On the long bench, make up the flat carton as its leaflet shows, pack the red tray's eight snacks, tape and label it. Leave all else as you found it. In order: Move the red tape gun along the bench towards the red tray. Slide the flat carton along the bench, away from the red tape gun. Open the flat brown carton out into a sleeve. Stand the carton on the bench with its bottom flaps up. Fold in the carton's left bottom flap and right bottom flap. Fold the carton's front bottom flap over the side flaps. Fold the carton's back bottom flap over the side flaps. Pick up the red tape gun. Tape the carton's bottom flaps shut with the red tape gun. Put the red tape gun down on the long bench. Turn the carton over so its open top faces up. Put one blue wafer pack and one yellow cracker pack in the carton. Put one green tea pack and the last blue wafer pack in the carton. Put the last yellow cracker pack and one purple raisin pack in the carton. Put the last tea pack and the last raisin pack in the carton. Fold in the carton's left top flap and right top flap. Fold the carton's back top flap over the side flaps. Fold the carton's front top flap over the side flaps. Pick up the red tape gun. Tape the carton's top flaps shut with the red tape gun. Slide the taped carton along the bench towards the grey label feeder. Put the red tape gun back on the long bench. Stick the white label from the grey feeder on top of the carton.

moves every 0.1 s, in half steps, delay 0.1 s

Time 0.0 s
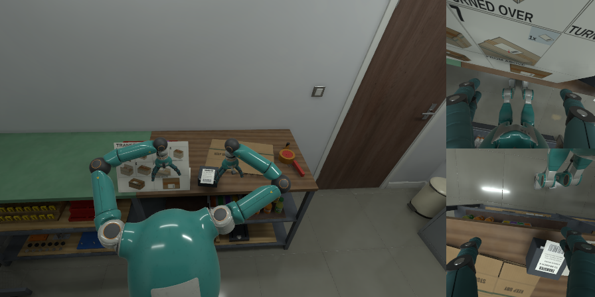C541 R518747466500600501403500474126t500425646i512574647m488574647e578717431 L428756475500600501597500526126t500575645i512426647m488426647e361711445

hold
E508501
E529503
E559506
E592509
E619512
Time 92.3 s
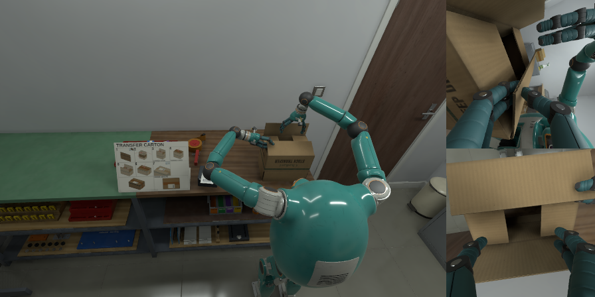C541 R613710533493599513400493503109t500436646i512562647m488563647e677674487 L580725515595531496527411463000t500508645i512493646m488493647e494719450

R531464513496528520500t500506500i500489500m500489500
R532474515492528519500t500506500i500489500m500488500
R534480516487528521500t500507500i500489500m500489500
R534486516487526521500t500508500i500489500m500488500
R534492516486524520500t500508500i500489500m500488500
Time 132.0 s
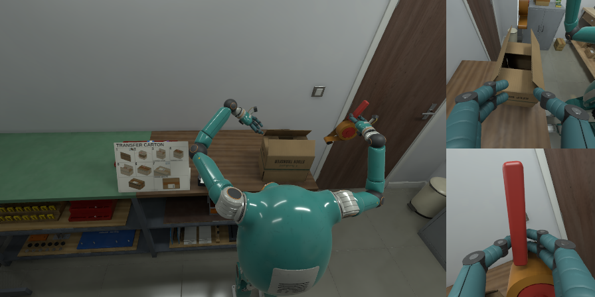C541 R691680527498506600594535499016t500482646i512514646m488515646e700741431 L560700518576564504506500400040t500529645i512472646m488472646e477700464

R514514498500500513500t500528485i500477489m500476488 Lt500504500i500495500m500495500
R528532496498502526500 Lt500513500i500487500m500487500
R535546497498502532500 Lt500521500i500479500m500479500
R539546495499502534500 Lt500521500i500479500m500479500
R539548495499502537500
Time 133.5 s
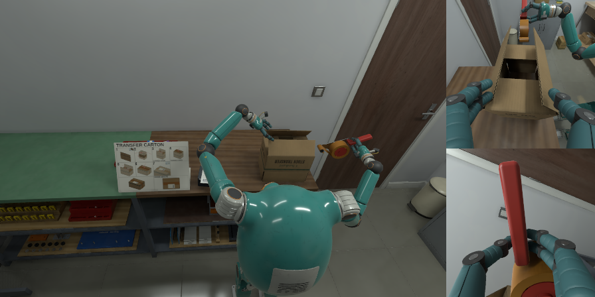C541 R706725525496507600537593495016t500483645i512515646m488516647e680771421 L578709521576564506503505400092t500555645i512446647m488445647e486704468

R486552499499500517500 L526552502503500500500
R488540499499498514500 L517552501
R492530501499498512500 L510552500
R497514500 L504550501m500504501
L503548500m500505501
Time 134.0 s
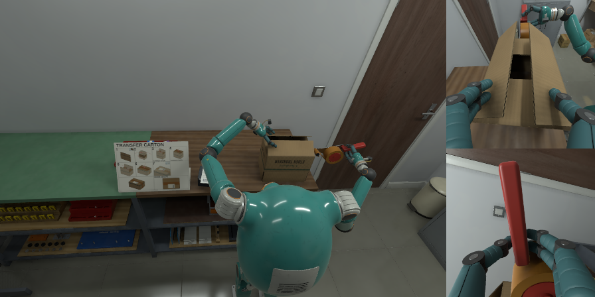C541 R703737525495507600525597494016t500483645i512515646m488516647e671777417 L583721522577564507503508400094t500556645i512446647m488443646e489711469

R500498500 L503546500t500500501
L503546500m500506501
L503546500m500506501
L504542501
hold
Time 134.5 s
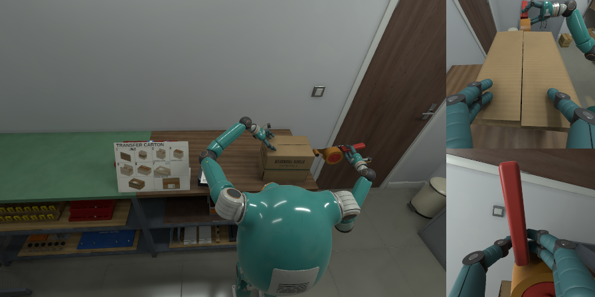C541 R703738524494508600525597494016t500483645i512515646m488516647e671777417 L584727522577563508503508400090t500554646i512446647m488446646e488715468

Lt500502500
Lm500503502
hold
Lt500503500
hold
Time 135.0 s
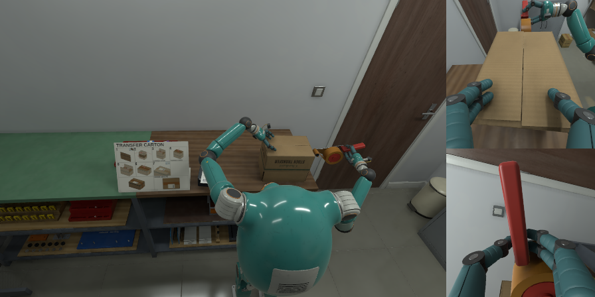C541 R703738524494508600525597494016t500483645i512515646m488516647e671777417 L584727522577563508504508400090t500554646i512446647m488447646e488716468

R502496504 Lm500502501
R504496505
R504498505 Lt500503500
hold
Lt500504500m500501501
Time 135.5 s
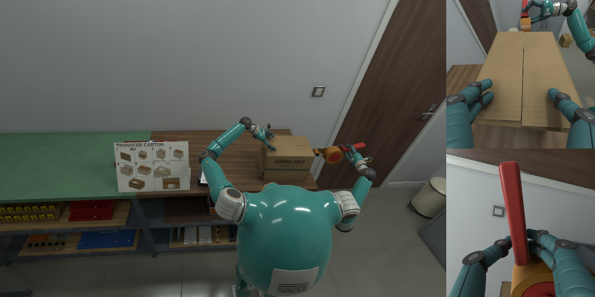C541 R703737525494507600525597494016t500483645i512515646m488516647e671777418 L584727522577563508504508400090t500554646i512446647m488447647e488716468

hold
R497504498502502507500
R489516491503506515500 Lm500500501
R480524487504508518500
R477522490504506518500
R478516493503504515500 Lt500505500
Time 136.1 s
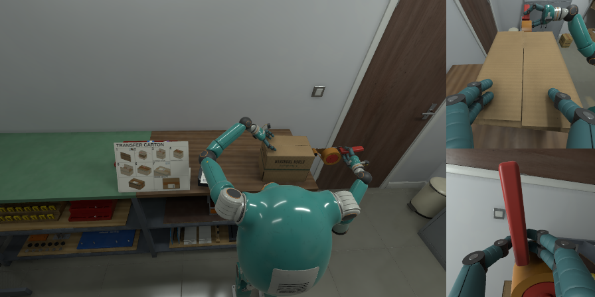C541 R700741522498505600516599496016t500483645i512515646m488516647e665781416 L584727522577563508504508400090t500554646i512446647m488447647e488716468

R482510497503502510500 Lm500499501
R488504499
R496502502
R500500503
Lm500498501
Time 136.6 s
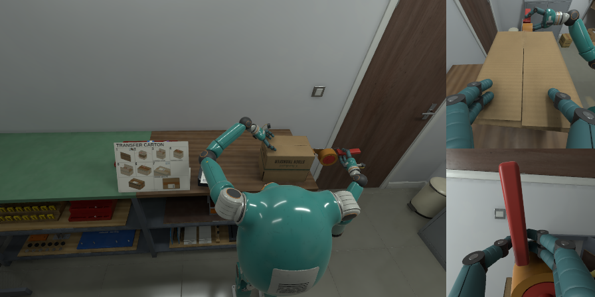C541 R696743521499503600511599497016t500483645i512515646m488516647e659783414 L584727522577563508504508400091t500554646i512446647m488447647e488715468

Lt500506500
hold
hold
R500502503 Lt500506499m500497500
R500504503 L504530498
Lm500496500
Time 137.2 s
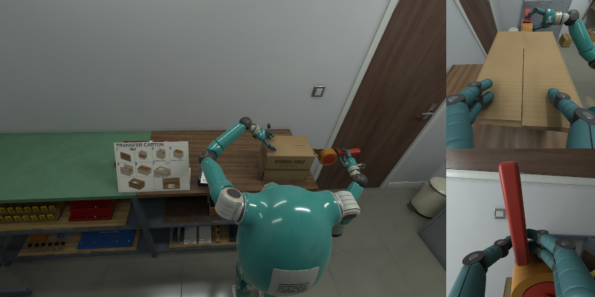C541 R696743522499503600511599497016t500483645i512515646m488516647e659783414 L584727522577563508504508400091t500554646i512446647m488447647e488715468

hold
R502500501
Lt500507499m500496500
R499500502
R495500504
R495500504
Lm500495501
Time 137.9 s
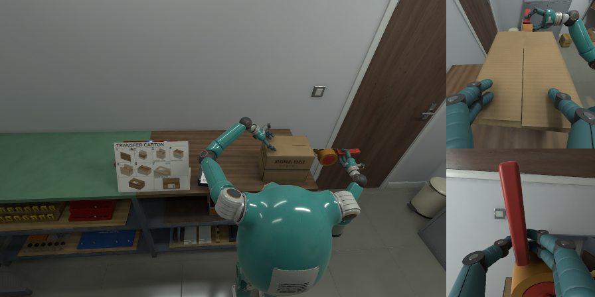C541 R696743521499503600511599497016t500483645i512515646m488516647e658783414 L584727522577563508504508400091t500554645i512446647m488447646e488716468

R496500502499500504500 Lt500507500
hold
Lt500507500m500495500
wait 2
R495500504 Lt500508499
R495492504
R495482504
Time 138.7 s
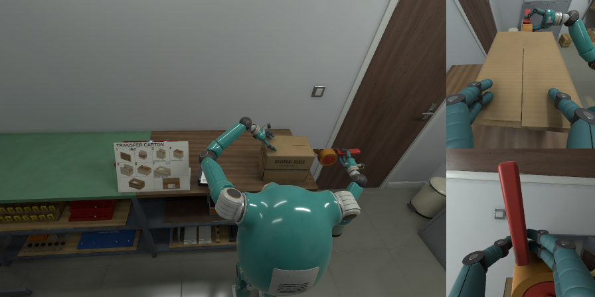C541 R696743521500503600510599497016t500483645i512515646m488517647e658783414 L584727522577563508503508400092t500555646i512446647m488446647e488716468

R495472504 Lt500507499
R495466504 Lm500495499
R495466504
R495464504500498500500
R496444505500498487500
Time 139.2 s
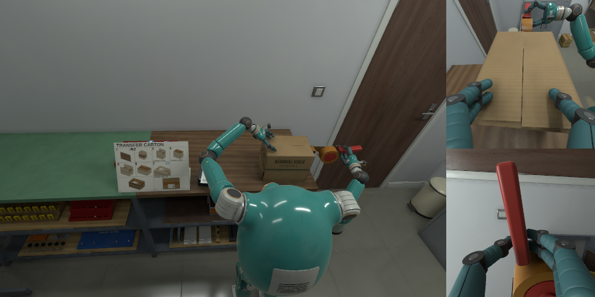C541 R696736521500503600511599497016t500483645i512515646m488517647e660782417 L584727522577563508503508400093t500556645i512446647m488446646e488716468

R499420504500500474500
R495414504500500467500
R493418502500500464500
R488424503500500464500 Lt500506500m500496501
R482428504500500464500
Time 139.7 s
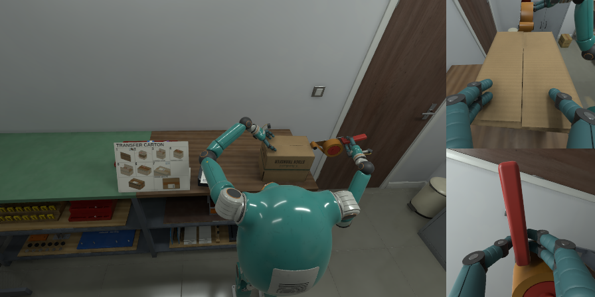C541 R695717522500503600535594497016t500483645i512515646m488517647e672774424 L584727522577563508503508400093t500556645i512446647m488446646e488716468

R478432503499500466500
R473436502500500464500
R470442502500500464500
R466448504500500464500
R462452503500498464500t500526487i500475488m500473487
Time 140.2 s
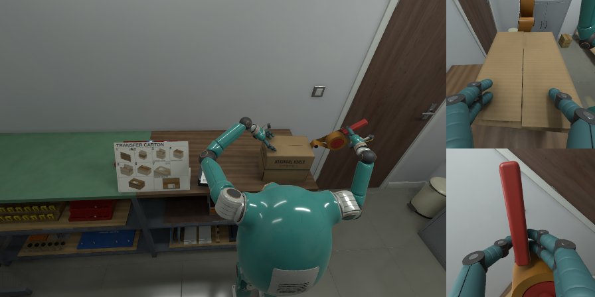C541 R688698521502503600566575496016t500483645i512515646m488517647e683764430 L584727522577563508503508400092t500556646i512446647m488446647e488716468

R458456503500498464500
R455458503500500464500e531456516
R452460503500500464500 Lt500505499
R449466504500500464500
R449470504500500464500
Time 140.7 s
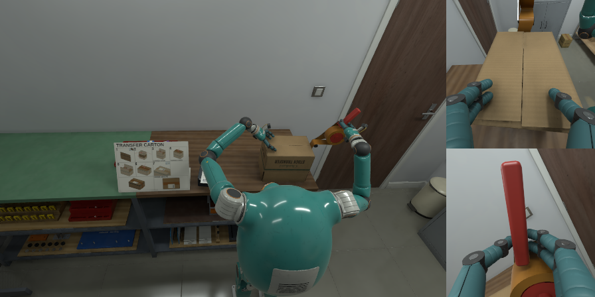C541 R676686522503503600588547496016t500483645i512515646m488516647e691752435 L584727522577563508503508400092t500556646i512446647m488446647e488716468

R446474504500500464500 Lm500496500
R444478504500498464500
R444482504498498463500
R442486503498500463500m500475488
R441490505500500464500e508452522
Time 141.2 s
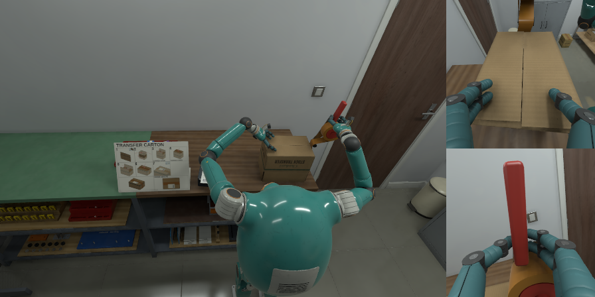C541 R661679522504502600599514496016t500483645i512515646m488515646e695740441 L584727522577563508504508400092t500555645i512446647m488446647e488716468

R444494504500498464500
R465498503500498477500
R488500503499500492500
hold
hold
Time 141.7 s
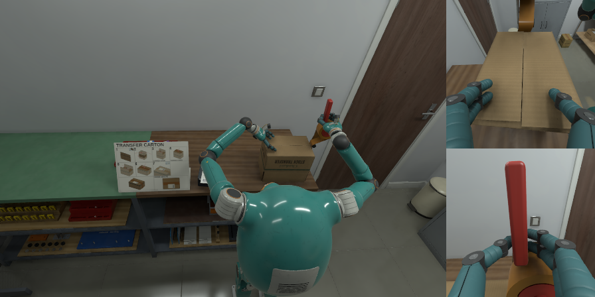C541 R649677522504501600599490496016t500482645i512515646m488515646e695731446 L584727522577563508504508400092t500555645i512446647m488446647e488716468

R470506502499498492500
R445510503499496484500
R454516505 Lt500505500
R481520505
R496514502 Lt500504500
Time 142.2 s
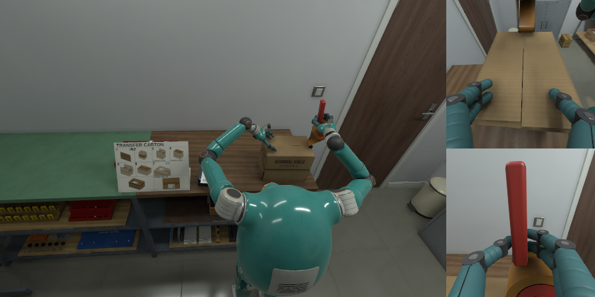C541 R641679522503501600599483497016t500482645i512515646m488515646e693730450 L584727522577563508504508400092t500555645i512446647m488446647e488716468

hold
hold
Rt500528486m500477489 Lm500497500
R501508506
R496508505
R491508505
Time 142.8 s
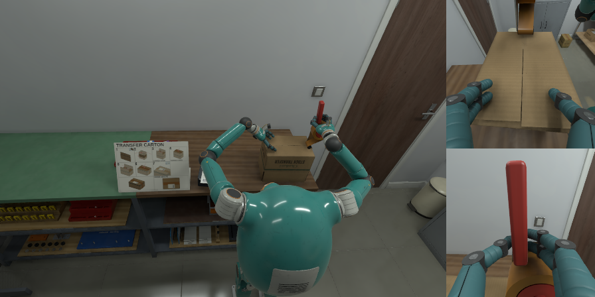C541 R640680522503500600599483497016t500482645i512515646m488515646e692731450 L584727522577563508503508400092t500555645i512446647m488445646e488716468

R476508504
R461508505498500499500e478490528
R448508505
R439508506 Lm500498500
R434508507
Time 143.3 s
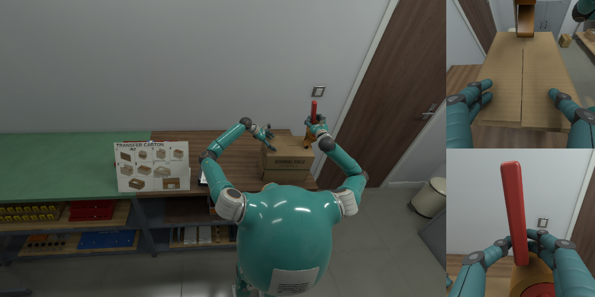C541 R630680522503500600598482497016t500482645i512514646m488515646e687729456 L584727522577563508503508400092t500555645i512446647m488445646e488716469

R432508506
R435508505e444488540 Lm500498501
R437508507e446486537 L500526500
R444508507e450490529 L492510501e494494498
R451508505e454494523 L479490501t500505500e487484497
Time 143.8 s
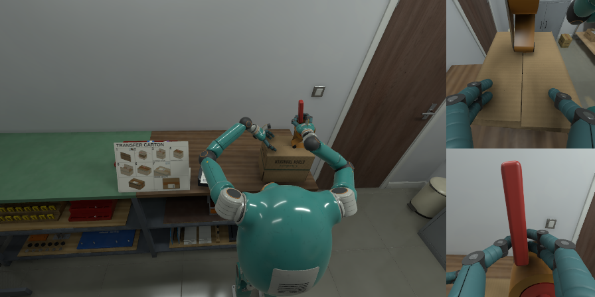C541 R613680522503500600598482497016t500482645i512514646m488516646e672726468 L584727522577563507503508400093t500555646i512446647m488445647e488716469

R458508503e461494518 L461464505e479476494
R462508503e466496514 L450438502498500499500t500496500i500502500m500502500e476468492
R460508502e465496513 L440432499498502496500t500490500i500505500m500505500
R455508503e458494515 L430434499498502496500t500497500i500501500m500499500
R446508504497500500500e452494516 L422444500498500496500t500495500i500503500m500503500
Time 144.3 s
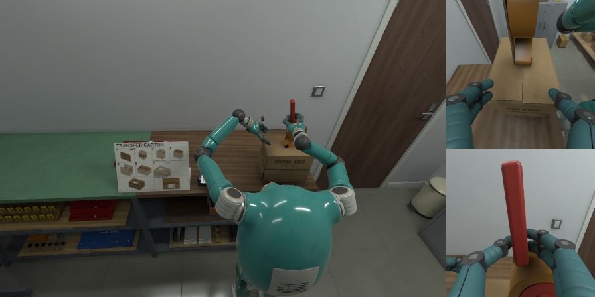C541 R601680522503500600598483497016t500482645i512514646m488515646e661724474 L571714522578563506502507400089t500553645i512449647m488446647e482709467

R438508505e445492516 L417450499496502495500t500502500i500497500m500500499
R436508504e443492514 L414458500496502492500t500502500m500501500
R436508504e443492514 L412462500496502492500
R439508503e446492511 L412462500498502493500
R442508503e449492506 L413460498498502493500
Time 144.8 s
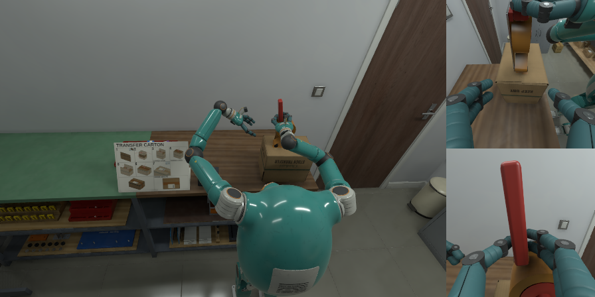C541 R585680522503500600598483497016t500482645i512514646m488515646e646721478 L547700521581558504501505400091t500555646i512447647m488446647e472704461

R448508502e454494505 L413460498498502493500
R452510503e459496504 L413460498496502495500
R459510504e463496502 L412460500495502494500
R462508503496500499500e467496500 L413460501496502492500
R456508504495500496500e463492499 L419464500498500493500
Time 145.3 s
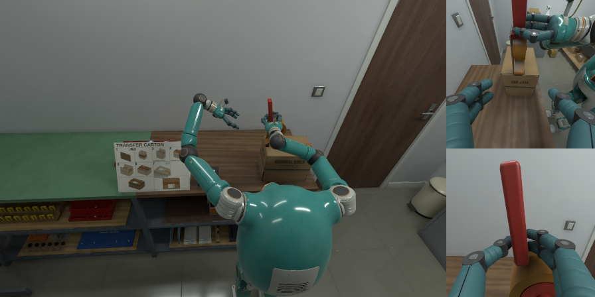C541 R572680523503500600598482497016t500482645i512515646m488515646e634718480 L523688520585552501500502400091t500555646i512446647m488446647e466698457

R446500501499500492500e457484500 L424466500499500494500
R437496499501498483500e452474500 L434468497498502496500
R429500501500498474500e448472498 L444474497498502496500
R425506502499500469500e445470496 L454482500498500496500
R426510501500500464500e446468491 L464486500
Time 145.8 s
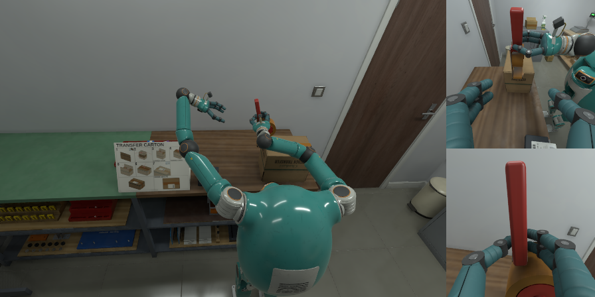C541 R555681523503501600595467497016t500482645i512515646m488514646e621713480 L504678519588547500499501400091t500555646i512446647m488446647e467689456

R433518501498498463500e455476490 L482494501
R442520500499498462500e460478489 L494498501
R446528501499498462500e462484491
R449530501499498462500m500479490e463486489
R449534501499498462500e464490487
